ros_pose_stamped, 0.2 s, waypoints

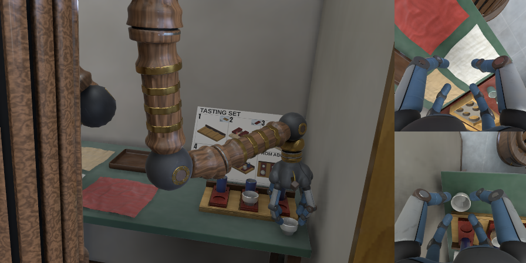R 494 -527 64, 2 -11 -99, 56 83 -8, 67, tips 0 -43 179, 44 0 179, 0 44 179, -44 0 179. L 449 301 199, 0 -1 -100, -98 -18 0, 79, tips 0 50 179, 49 0 179, 0 -49 179, -49 0 179. Base. Camera -587 -576 617, 91 31 -28, 34 -94 6
right_pose: {position: {x: 0.4937, y: -0.5267, z: 0.0642}, orientation: {x: 0.289, y: 0.956, z: -0.047, w: 0.026}}
right_gripper: {position: 0.0673}
right_thumb: {thumb_x: 0.0000, thumb_y: -0.0434, thumb_z: 0.1792}
right_index: {index_x: 0.0439, index_y: -0.0002, index_z: 0.1792}
right_middle: {middle_x: 0.0001, middle_y: 0.0435, middle_z: 0.1791}
right_ring: {ring_x: -0.0436, ring_y: 0.0000, ring_z: 0.1789}
left_pose: {position: {x: 0.4485, y: 0.3006, z: 0.1989}, orientation: {x: 0.769, y: -0.639, z: 0.003, w: 0.002}}
left_gripper: {position: 0.0791}
left_thumb: {thumb_x: 0.0000, thumb_y: 0.0496, thumb_z: 0.1792}
left_index: {index_x: 0.0490, index_y: 0.0000, index_z: 0.1787}
left_middle: {middle_x: 0.0000, middle_y: -0.0490, middle_z: 0.1787}
left_ring: {ring_x: -0.0491, ring_y: 0.0000, ring_z: 0.1787}
base: {forward: 0.0000, left: 0.0000, turn_left: 0.000}

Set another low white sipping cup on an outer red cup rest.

right_pose: {position: {x: 0.4939, y: -0.5268, z: 0.0580}, orientation: {x: 0.289, y: 0.956, z: -0.047, w: 0.026}}
right_gripper: {position: 0.0677}
right_thumb: {thumb_x: 0.0000, thumb_y: -0.0435, thumb_z: 0.1792}
right_index: {index_x: 0.0441, index_y: -0.0002, index_z: 0.1792}
right_middle: {middle_x: 0.0001, middle_y: 0.0443, middle_z: 0.1791}
right_ring: {ring_x: -0.0437, ring_y: 0.0000, ring_z: 0.1788}
left_pose: {position: {x: 0.4486, y: 0.3007, z: 0.1989}, orientation: {x: 0.769, y: -0.639, z: 0.003, w: 0.002}}
left_gripper: {position: 0.0794}
left_thumb: {thumb_x: 0.0000, thumb_y: 0.0496, thumb_z: 0.1793}
left_index: {index_x: 0.0494, index_y: 0.0000, index_z: 0.1788}
left_middle: {middle_x: 0.0000, middle_y: -0.0494, middle_z: 0.1788}
left_ring: {ring_x: -0.0494, ring_y: 0.0000, ring_z: 0.1787}
